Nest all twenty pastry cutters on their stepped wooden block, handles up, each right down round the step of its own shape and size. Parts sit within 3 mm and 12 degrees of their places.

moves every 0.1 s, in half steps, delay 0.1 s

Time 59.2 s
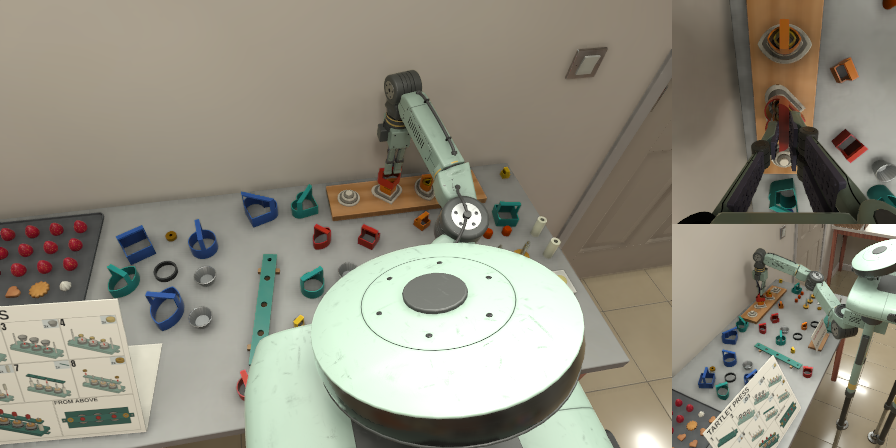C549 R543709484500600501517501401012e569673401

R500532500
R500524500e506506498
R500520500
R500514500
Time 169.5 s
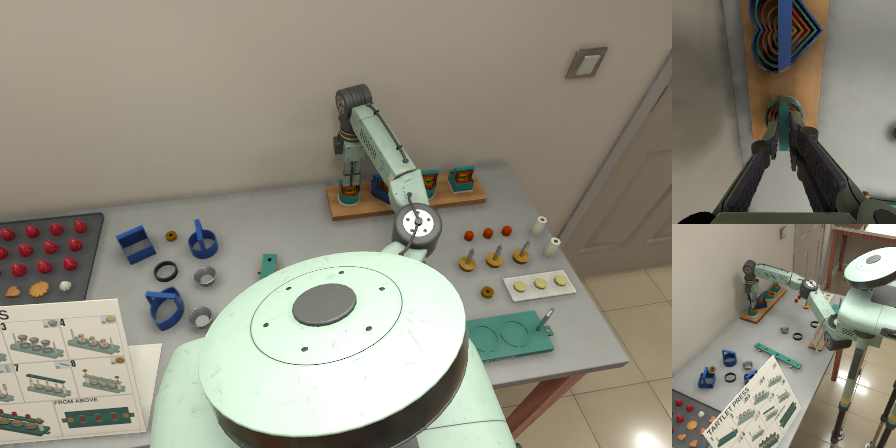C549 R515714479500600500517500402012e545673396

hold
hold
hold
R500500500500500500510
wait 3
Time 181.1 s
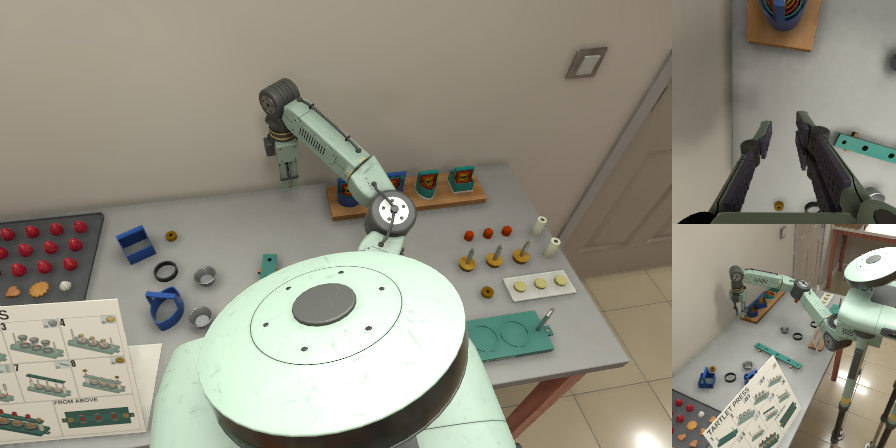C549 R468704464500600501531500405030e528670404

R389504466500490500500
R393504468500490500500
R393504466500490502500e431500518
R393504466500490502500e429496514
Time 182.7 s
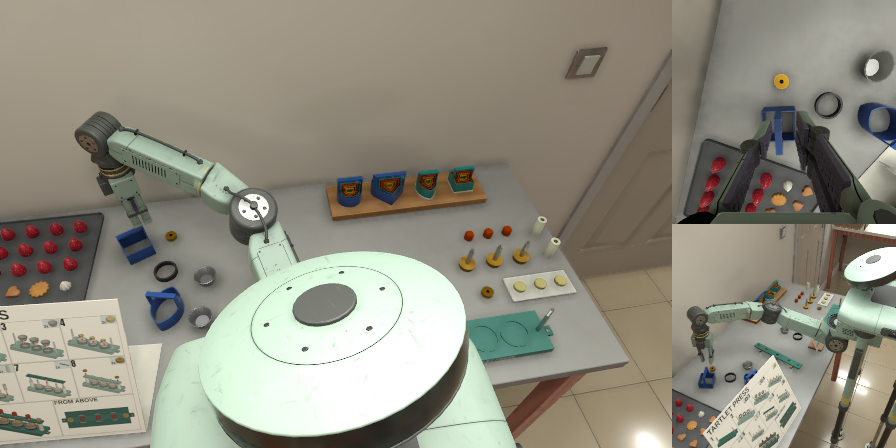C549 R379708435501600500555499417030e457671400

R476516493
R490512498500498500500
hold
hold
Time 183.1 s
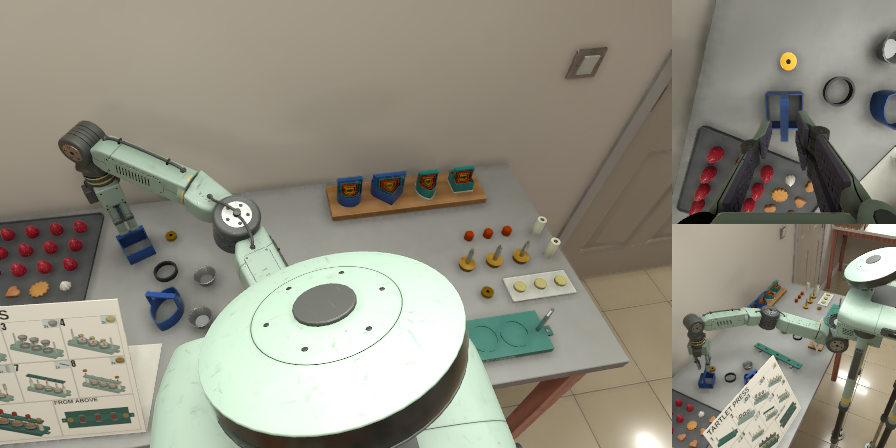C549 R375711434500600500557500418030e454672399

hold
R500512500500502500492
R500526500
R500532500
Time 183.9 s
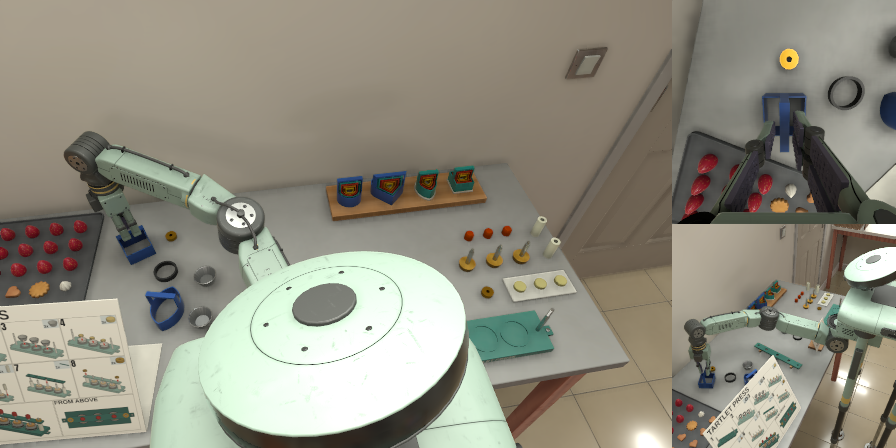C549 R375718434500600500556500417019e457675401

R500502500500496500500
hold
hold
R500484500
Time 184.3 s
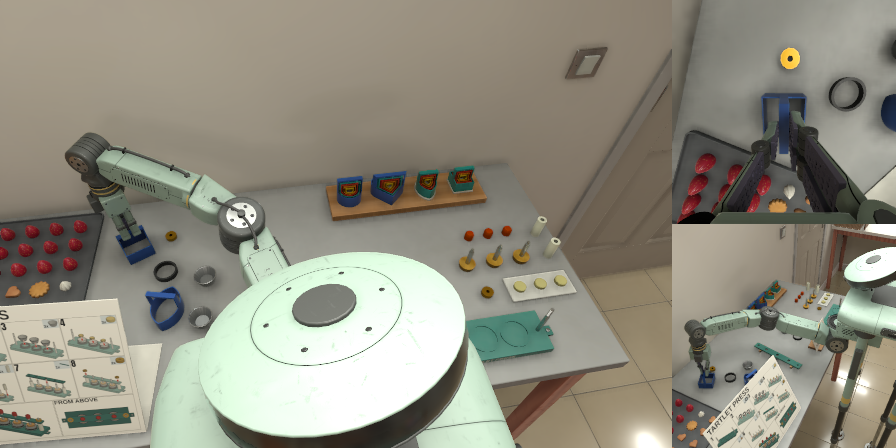C549 R375718434500600500558500418012e457675401

R500464500
R500438500
R510426500
R544436508500504500500
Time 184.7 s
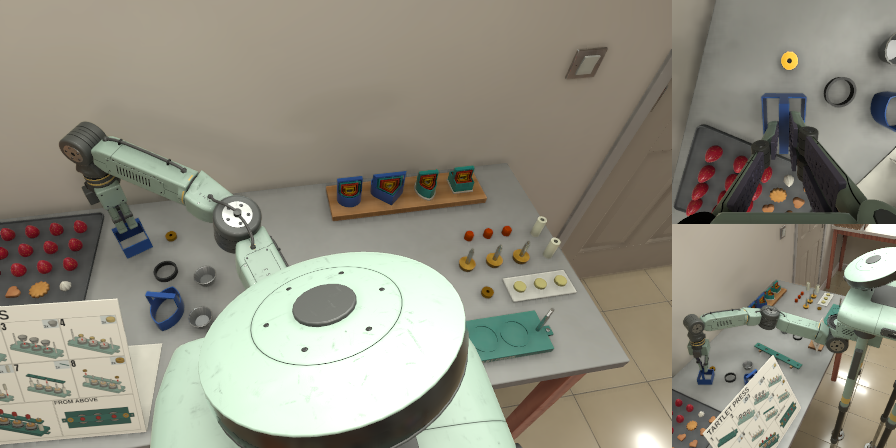C549 R375707434500600500558500418012e455671398

R581456517500506500500e579474531
R607476524500508500500e611480540
R613484522500508500500e617486534
R613490520500508500500e613494528
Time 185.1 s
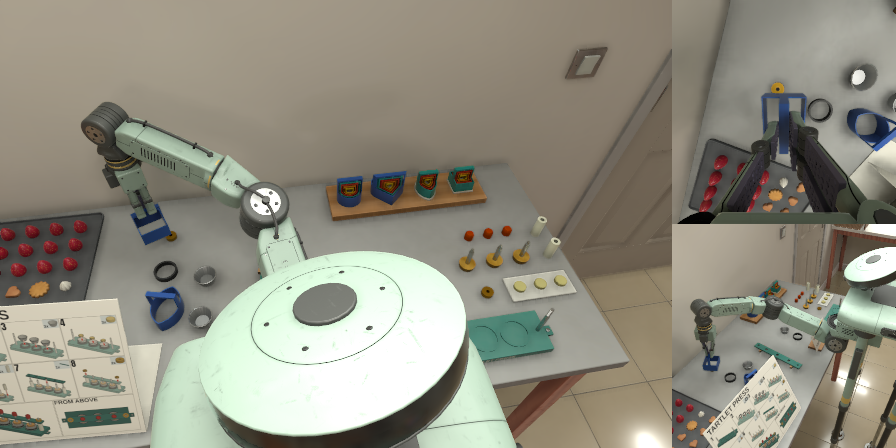C549 R395700438499600501554501416012e475666405

R613490520498508500500e609494518
R611490522498508500500
R605490522498508498500
R591494517498506498500
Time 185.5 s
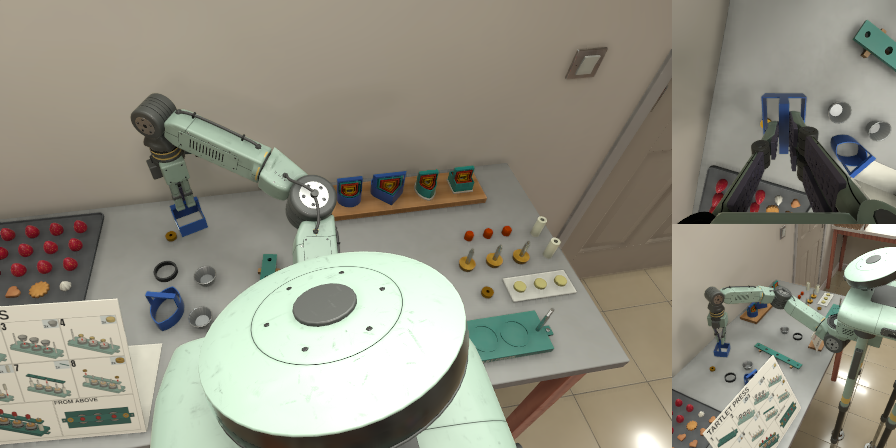C549 R417698443499600501549501413012e496666408

R574500513498504498500e564500496
R544512508
R518518503500502500500
R504516500500502500500
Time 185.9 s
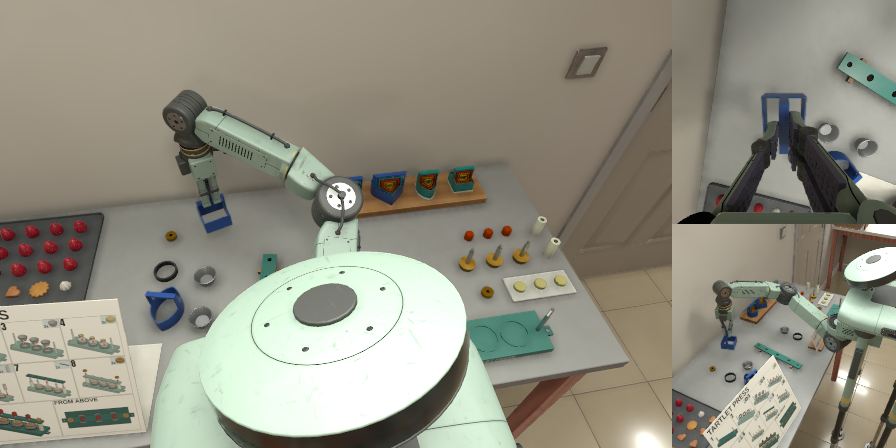C549 R428700444499600500547500412012e506667408

hold
hold
hold
B500498500
B500495500
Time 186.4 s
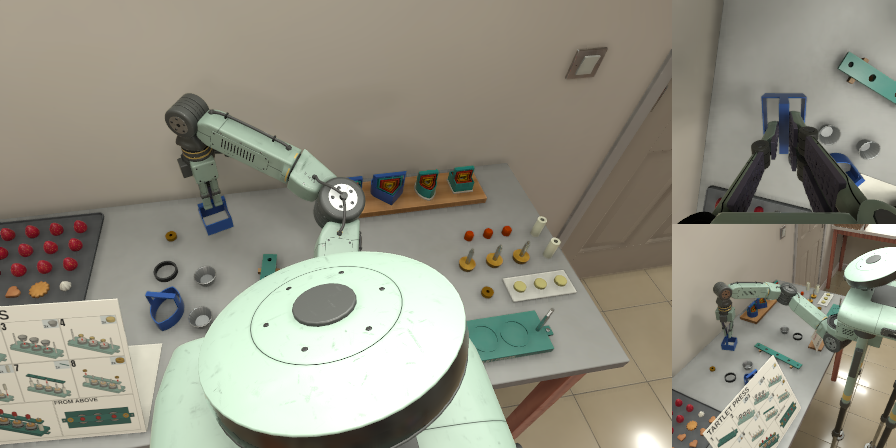C549 R428700444500600500546500411012e506667408

B500489500
B500483500
B500477500
B500472500
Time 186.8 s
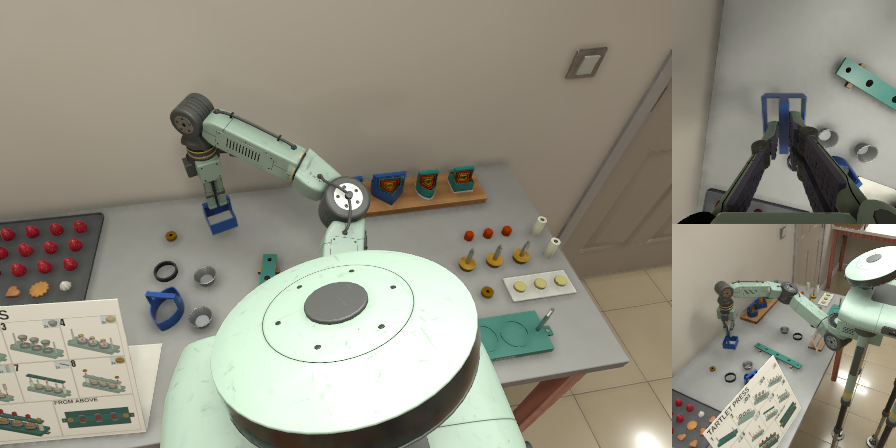C549 R433700445500600500546500411012e513667409

B500468500
B500465500
B500462500
B500458500
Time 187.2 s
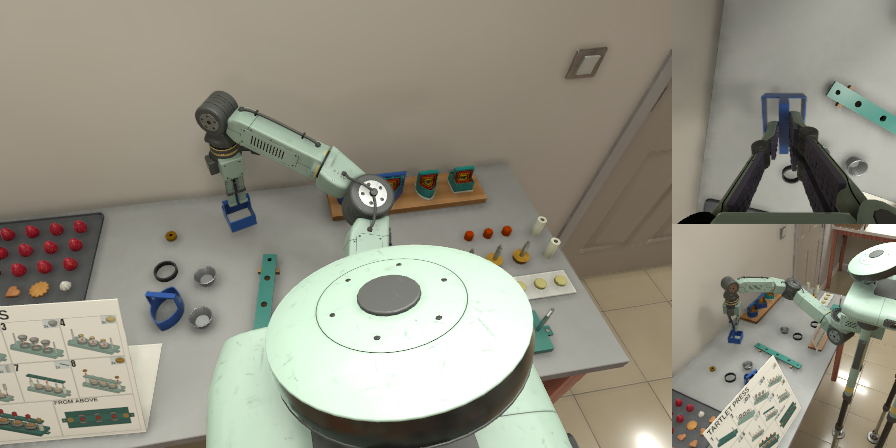C549 R446700448500600500546500411012e527667412

B500456501
B500456501
B500457500
B500458500
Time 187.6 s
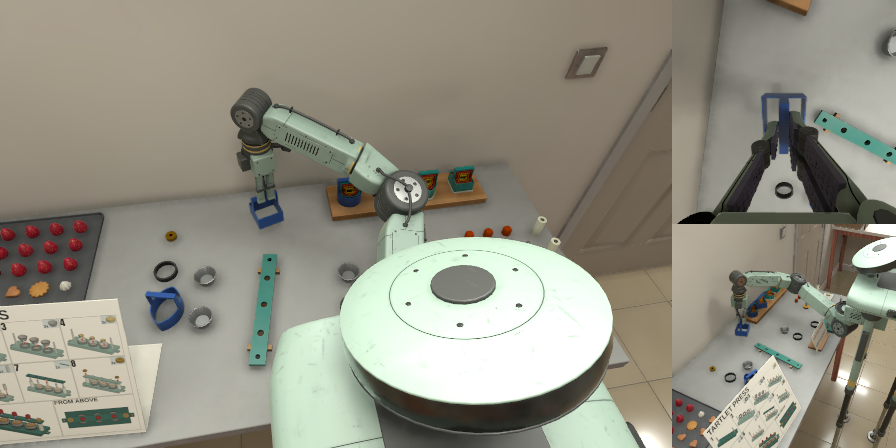C549 R464700451500600500547500412012e545667415

B500460500
B500462500
B500465500
B500469500
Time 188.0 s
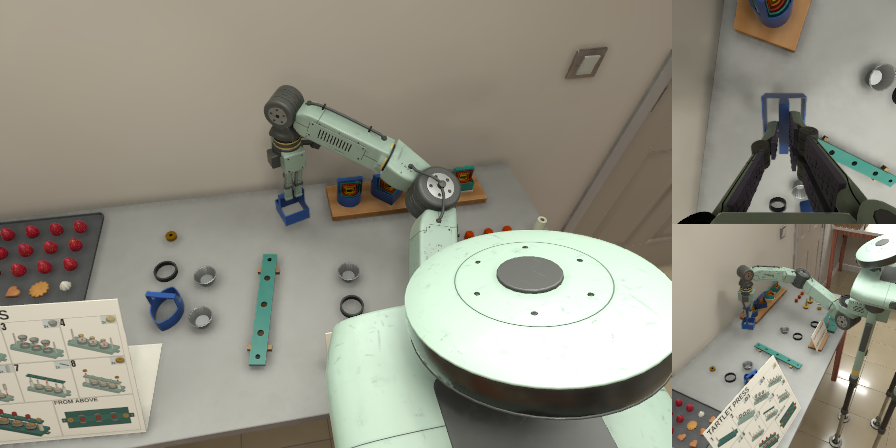C549 R481700454500600500547500412012e561667418

B500474500
R498500500 B500479500
B500485500
B500491500
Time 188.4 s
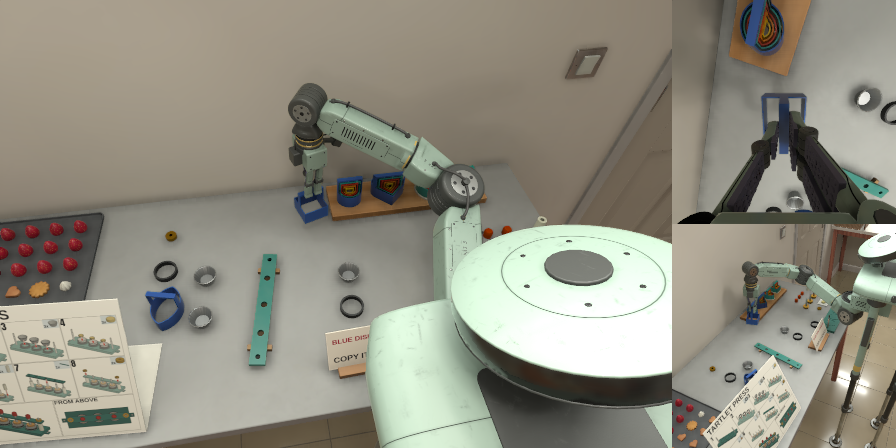C549 R491700455499600500547500412012e570667420

hold
hold
hold
hold
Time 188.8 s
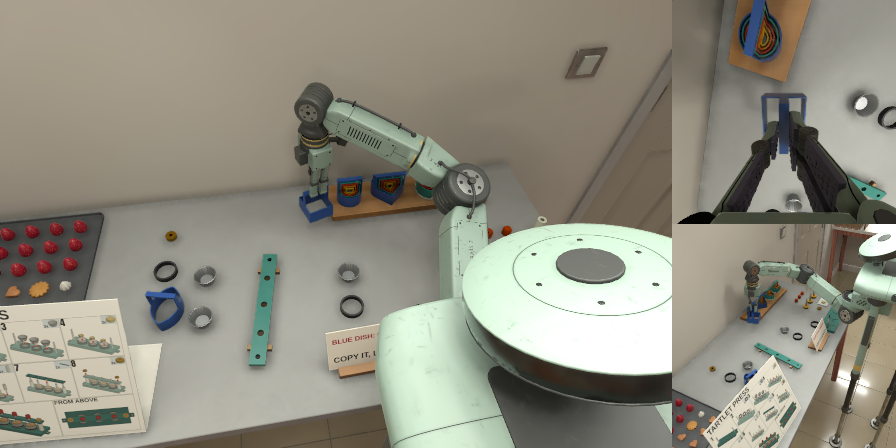C549 R492700456500600500547500412012e570667420

hold
hold
R500498500
R500484500
R504466502
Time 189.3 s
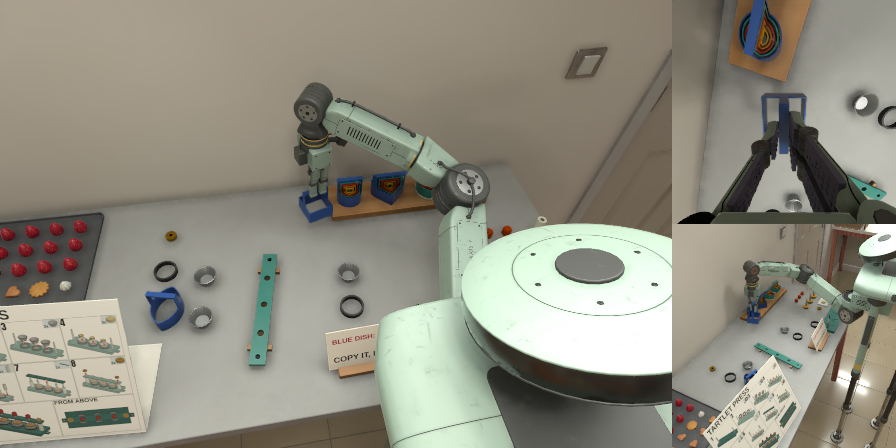C549 R492700456500600500547500412012e570667420

R524452507500502500500
R547446516500504500500
R577456527500508500500e543478485
R597474533500508500500e561488484
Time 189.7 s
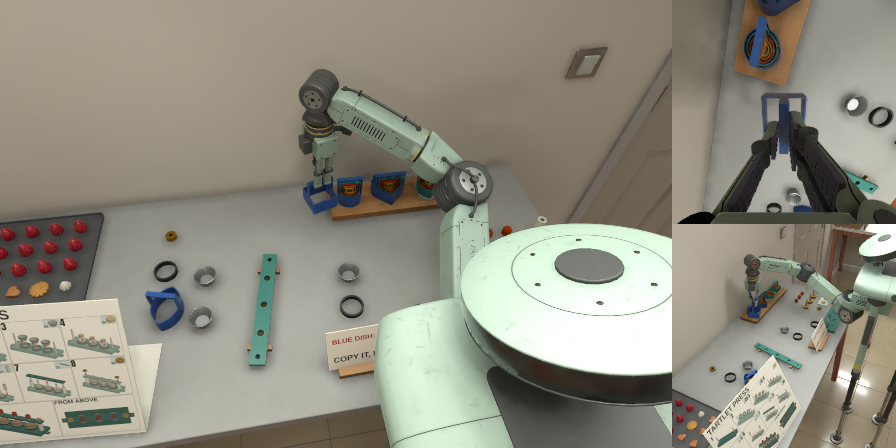C549 R499690458500600500545500411012e574662417

R607490536500508500500e569498484
R611498538500510500500e569504484
R611502538500510500500e563506484
R611502538500508498500e557506484
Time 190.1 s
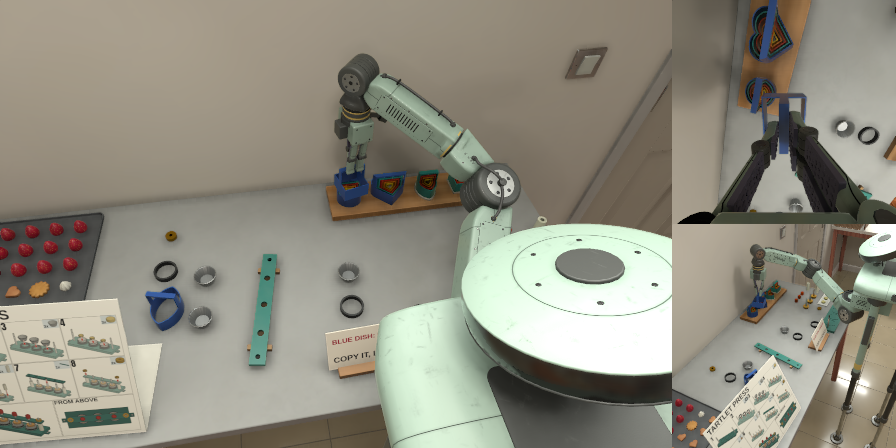C549 R521688466499600500539501408012e589663414

R611500538500508498500e553508482
R609500538500510500500e545502484
R611502540500510500500e541504483
R609500538500510498500e535502483
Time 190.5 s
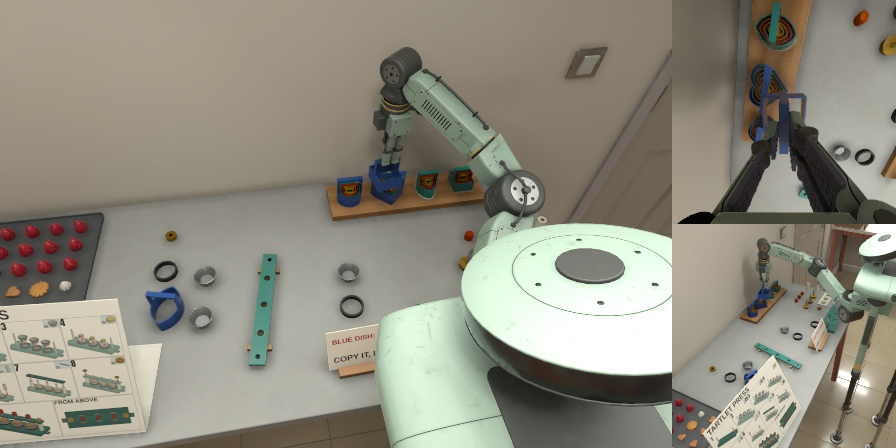C549 R544688474499600500532500405012e599664411

R611500538500510498500e529502485
R611500538500508500500e522500487
R611502538500508500500e516500491
R609502538500508498500e508498492
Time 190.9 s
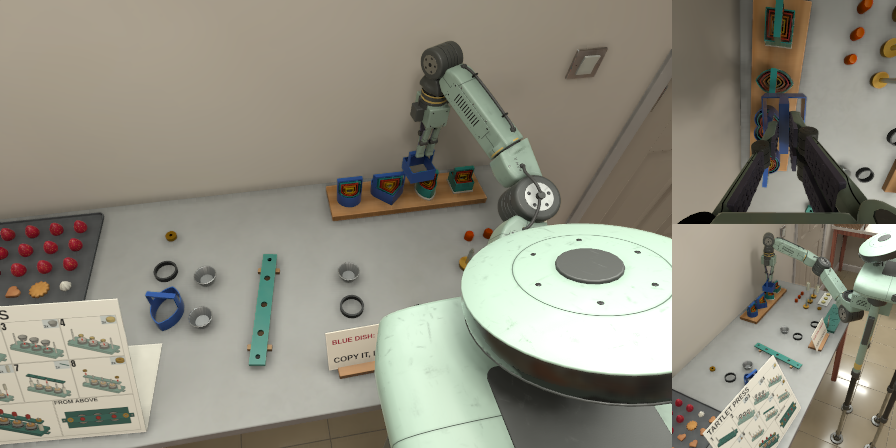C549 R568688482499600500526500404012e604664408

R605502538502510498500
R601502535502510498500
R587506531500508498500
R571512526500506498500
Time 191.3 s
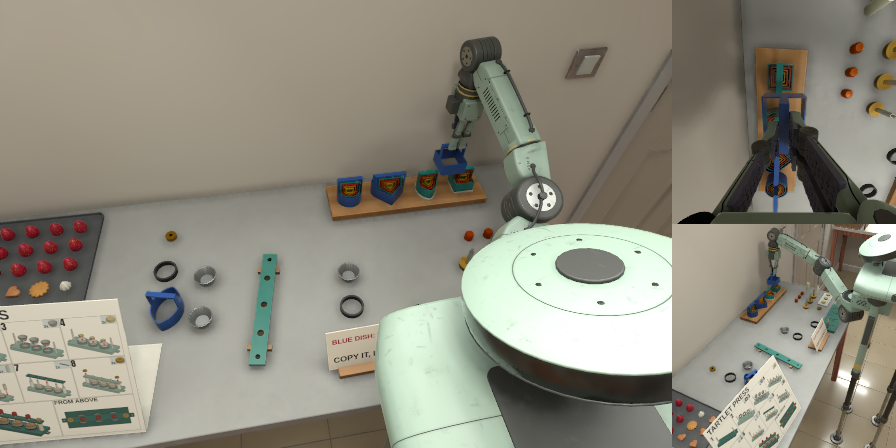C549 R590689490499600500520500402012e602664409

R545516518
R526516511502502498500
R510510504
hold
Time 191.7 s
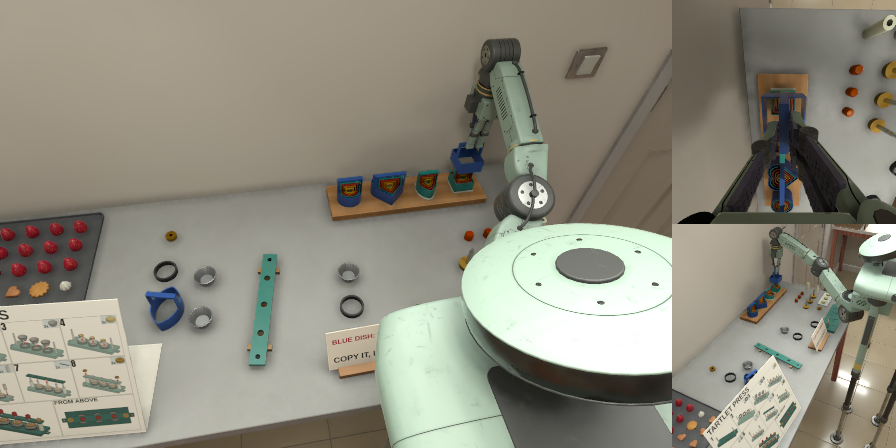C549 R599692493500600500517500402012e601666410

hold
hold
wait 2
R498500500
hold
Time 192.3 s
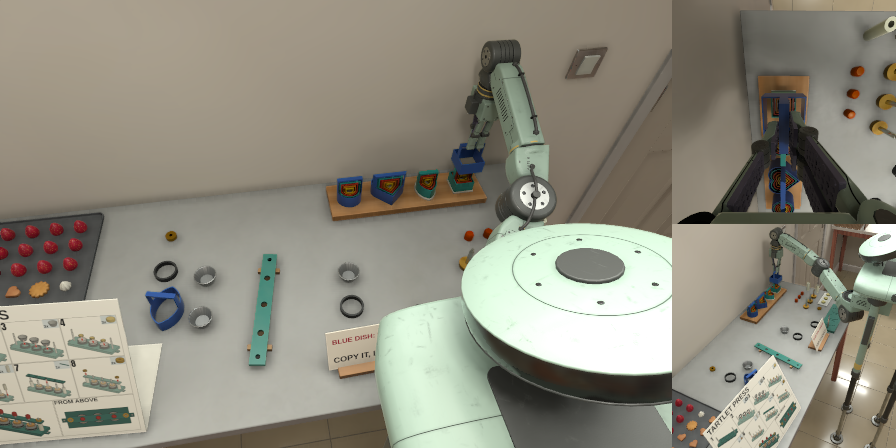C549 R599692493500600500517500402012e602666410

R498500500
hold
hold
R500516500
R500532500
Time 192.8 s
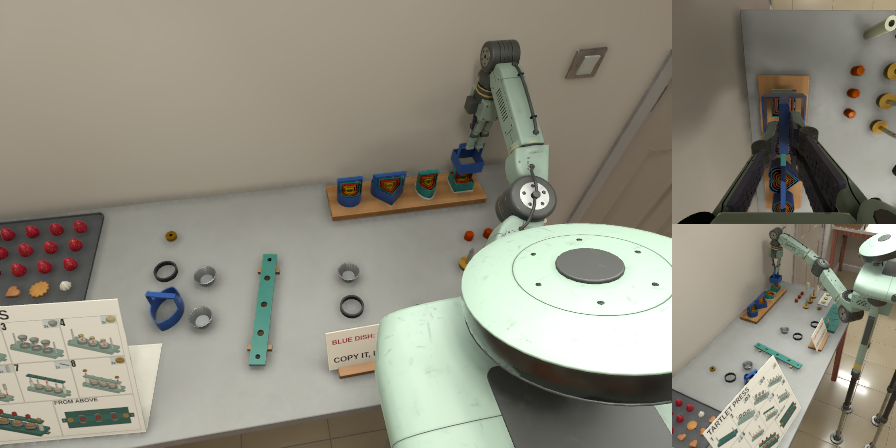C549 R598693493500600500517500402012e602666410

R500548500e528522493
R500552502500500502500e526522491
R500548500
R500544500
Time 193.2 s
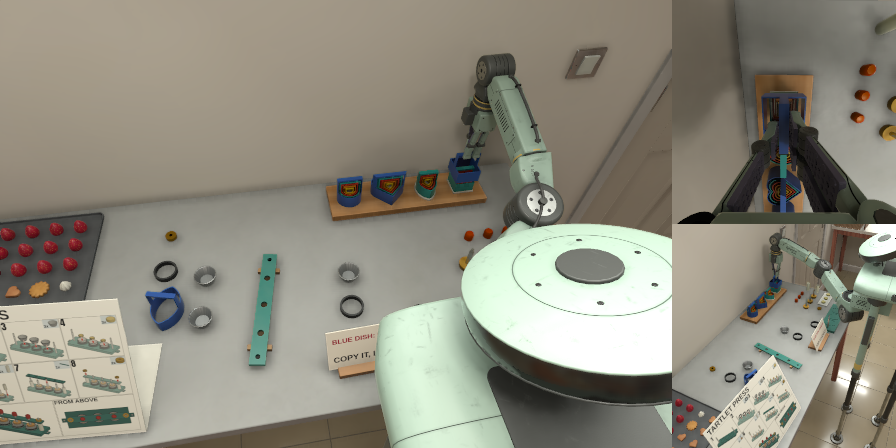C549 R598703493499600500517500402012e608671408

R500538500
R500532500
R500524500
R500520500
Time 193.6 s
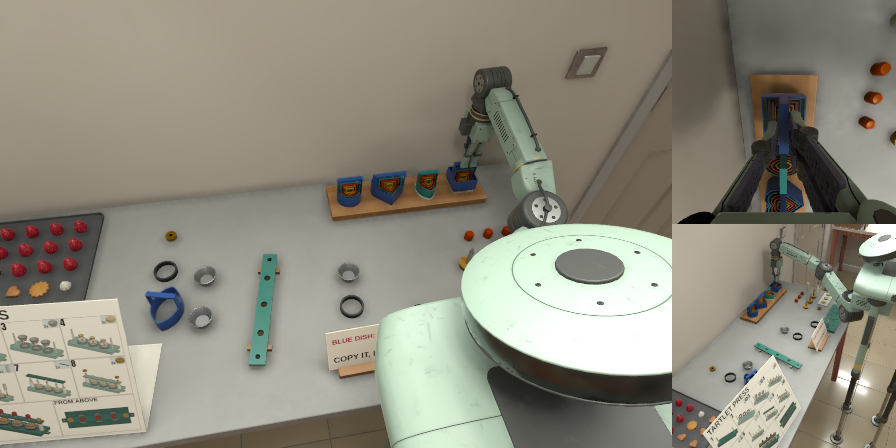C549 R598710493499600500517500402012e611676408

R500514500
R500508500
R500504500500500500497
hold
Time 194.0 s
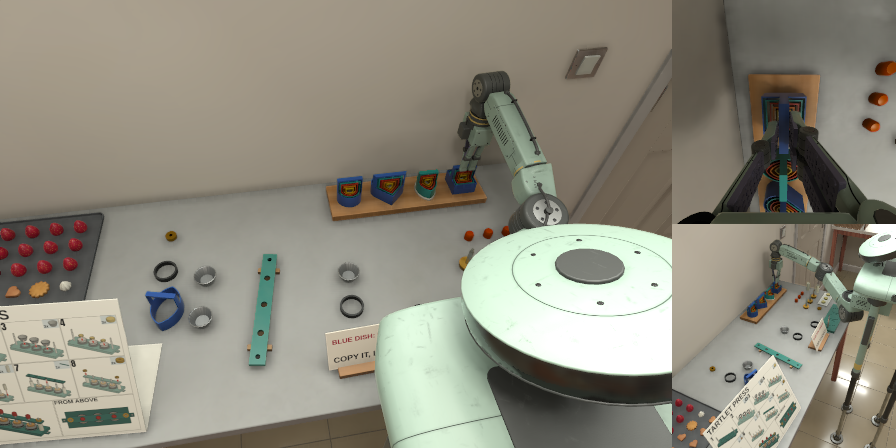C549 R598712493499600500517500402012e611677408

hold
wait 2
R500500500500500500510
hold
hold
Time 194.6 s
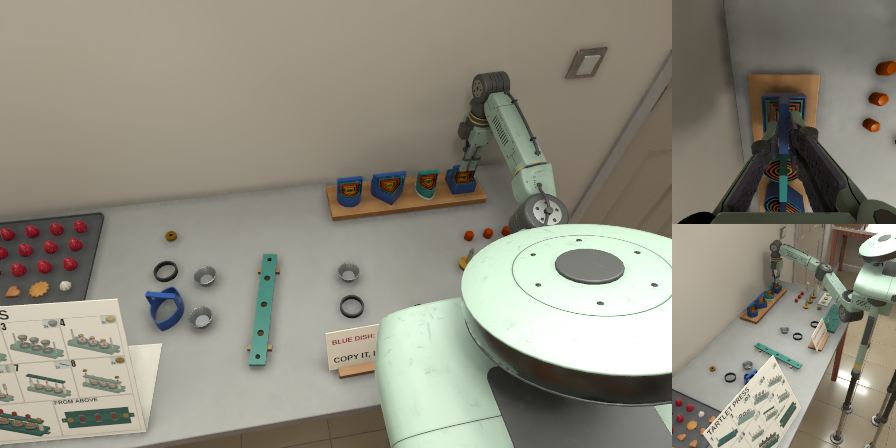C549 R598712493499600500517500402014e611677408

hold
hold
hold
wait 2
R498484500500500500508
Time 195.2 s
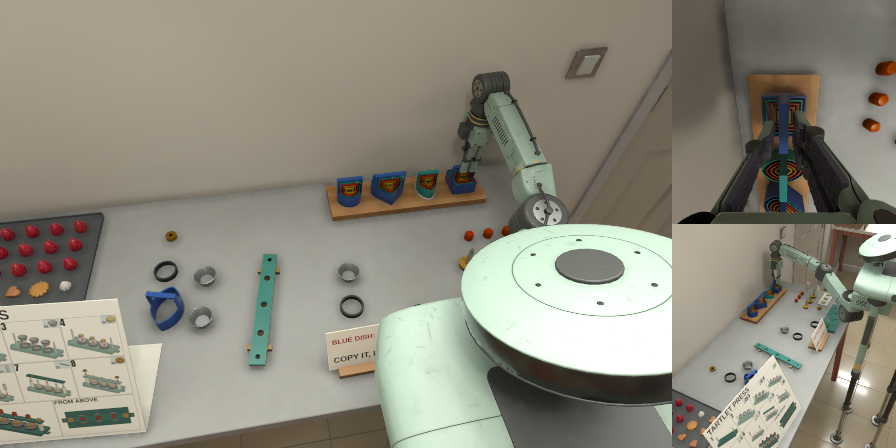C549 R598712493499600500517500402022e611677408

R492468498
R470456491
R447456484500502500500e490474500
R417468477500504500500e494480498
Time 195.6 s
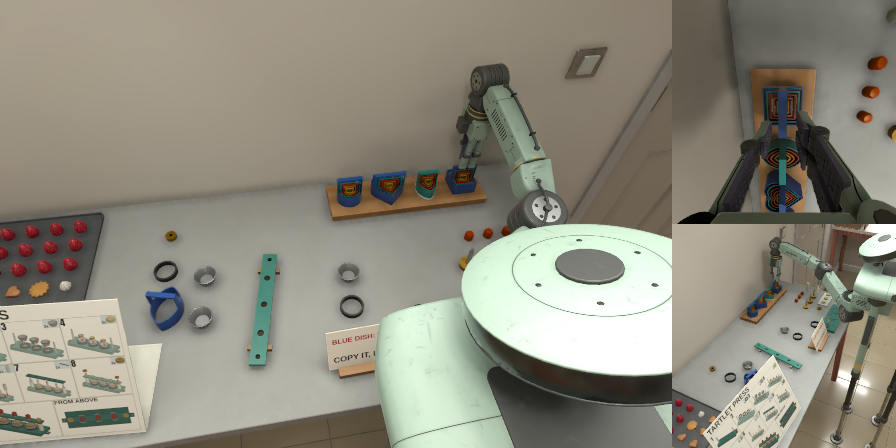C549 R592705492499600500517500401030e609673408

R399484473500504500500e496482496
R391496468500504500500e494478498
R391500466498504500500e488482500
R391502462498504500500e484492507
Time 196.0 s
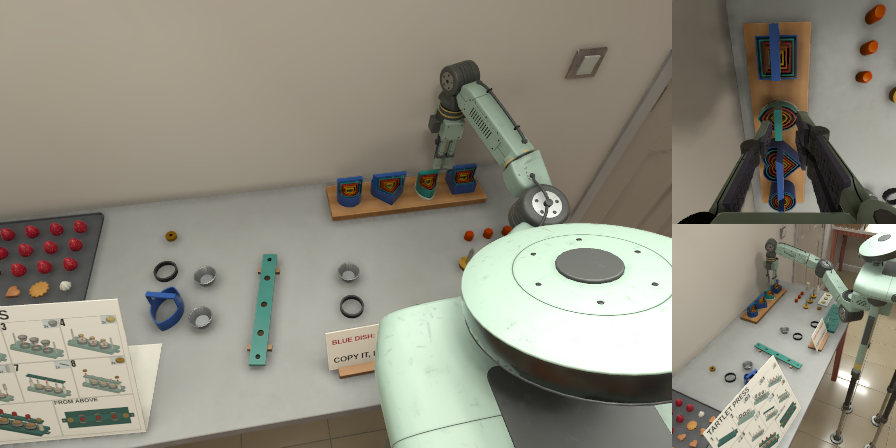C549 R571702485500600500514500401030e608669407

R389504462500504502500e482498511
R389502460500504502500e478498513
R389502460e467494517
R393502460498504500500
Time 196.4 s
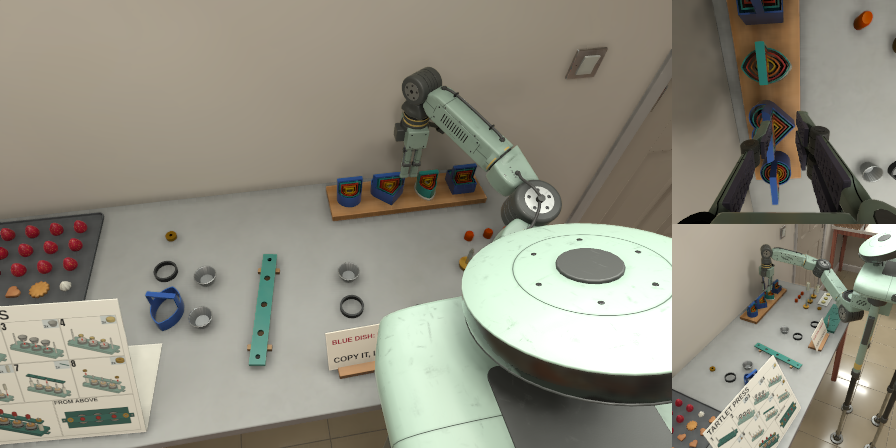C549 R548703477500600500511500401030e603668410

R393504456
R394504454500504502500e459496519
R396502454500504502500e457488515
R394502452500504502500
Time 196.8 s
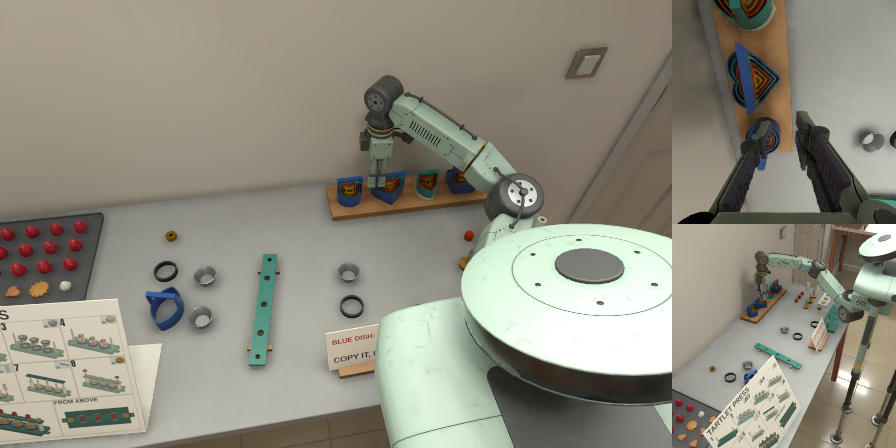C549 R525704467500600500508500400030e594666413

R396502452500504500500
R398502452500504500500e441496518
R396502448500504500500e437490514
R398502446500504502500e436490512
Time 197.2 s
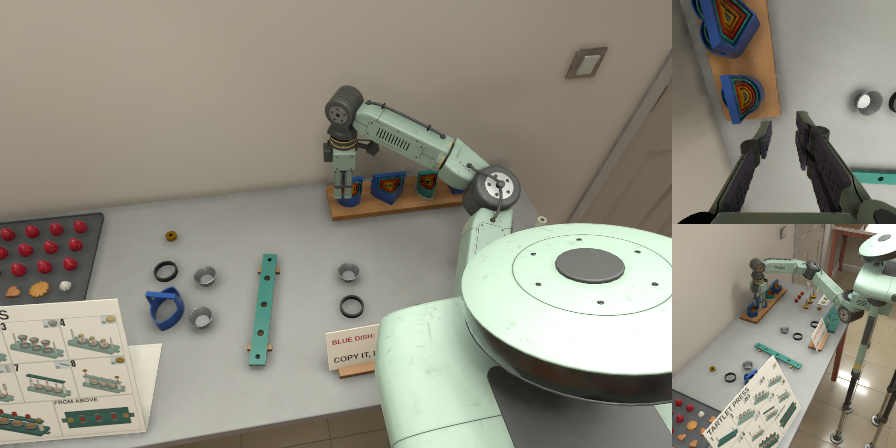C549 R504704457500600500505500400030e582665417

R396502446500504502500e434492510
R400502447
R400502443500504500500
R400504443
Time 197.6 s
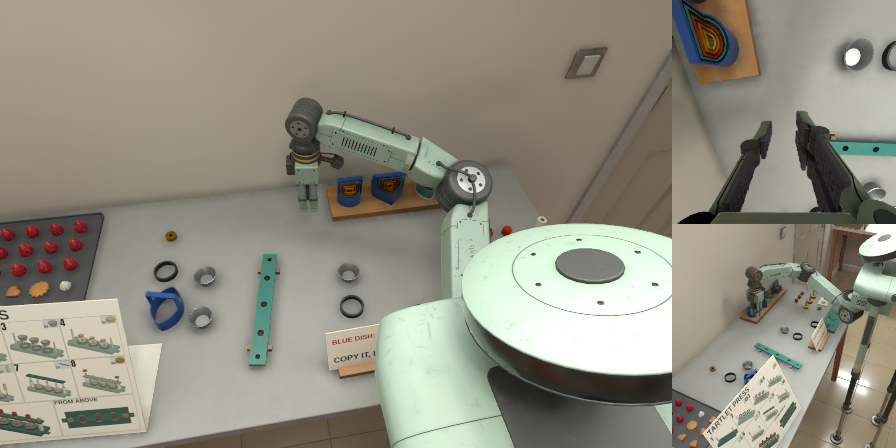C549 R483705445500600500503500400030e567664419

R400502441500504502500
R400502439500504502500
R402502437500504500500
R404504439500504500500e414496485
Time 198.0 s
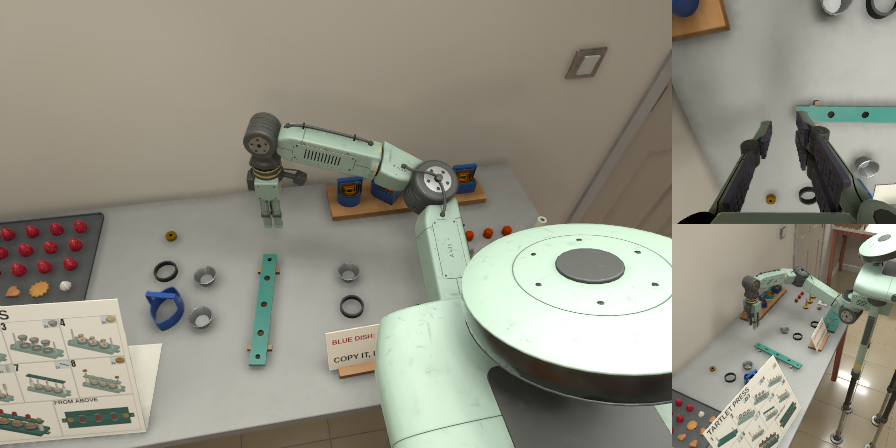C549 R462705432500600500500500400030e549665418

R406504437e417492479
R406502435500504502500e415496475
R406502435500504502500e413502471
R408502433500504502500e413502467
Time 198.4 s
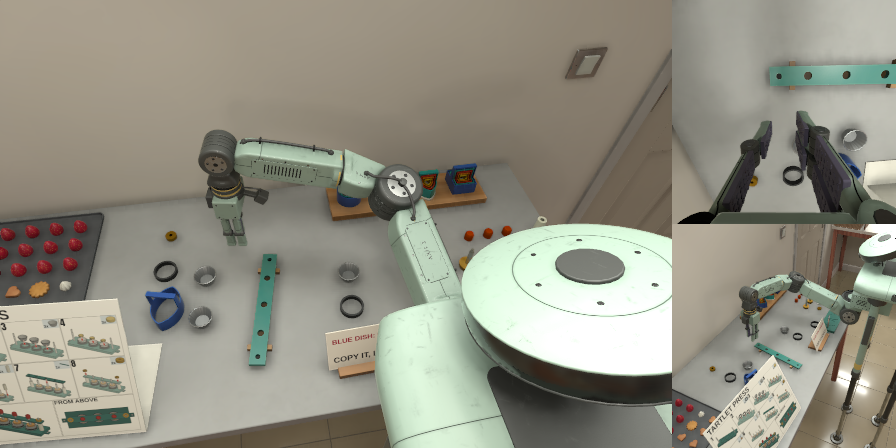C549 R442706418500600500497500400030e530664413

R408502431500504500500e411502459
R410502431500504500500e412504453
R410502429500504502500e414506447
R410504427e414508439
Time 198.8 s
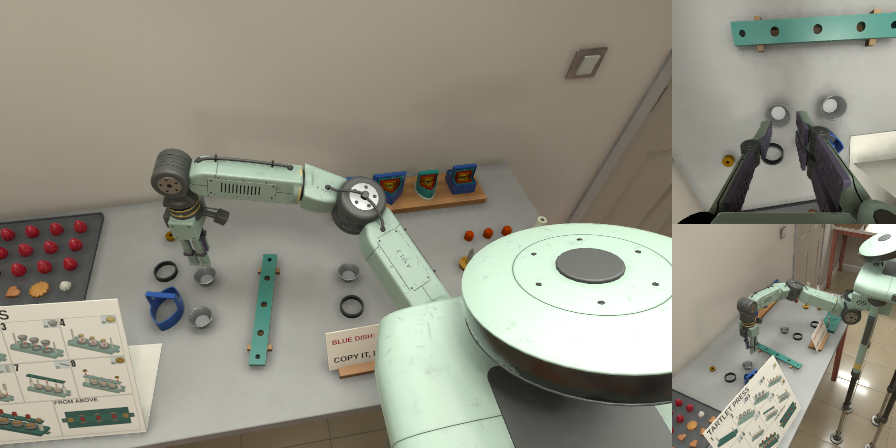C549 R424706403501600500494500400030e511665403

R414504429502504502500e418510433
R428508439e430510438
R442512450500502502500e442512448
R463518469e463512469
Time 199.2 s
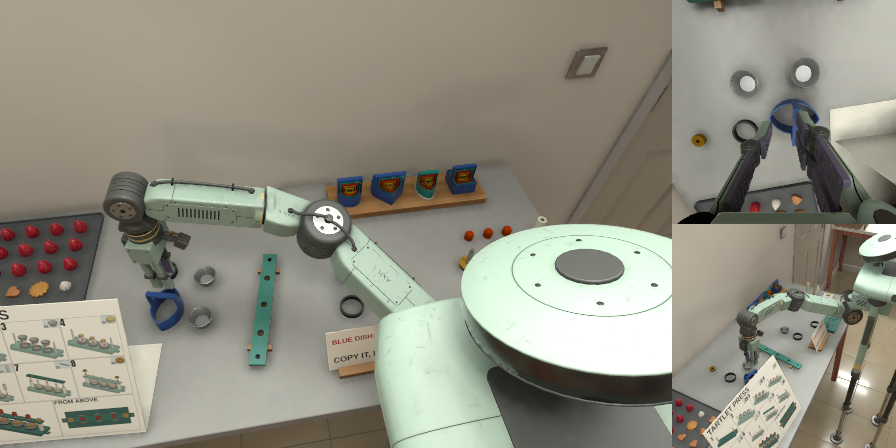C549 R408708390500600500492500400030e496667389

R479518483500502500500
R490510494
hold
hold
